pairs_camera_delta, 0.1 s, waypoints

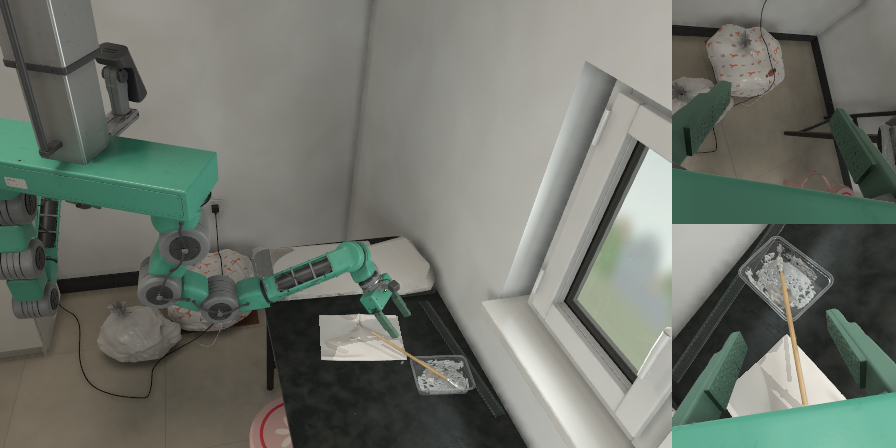R 182 282 1507, 57 80 20, -45 51 -73, 83. L -797 -73 1882, 40 22 89, 92 -12 -38, 104. Base. Camera 1264, 8 -80 -59

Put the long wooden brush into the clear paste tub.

R: position x=-7 y=-15 z=-6 rotation rx=-0.1 ry=+0.1 rz=+0.6 grip=-1 | L: position x=+0 y=+0 z=+0 | base forward=+0 left=+0 turn_left=+0.0
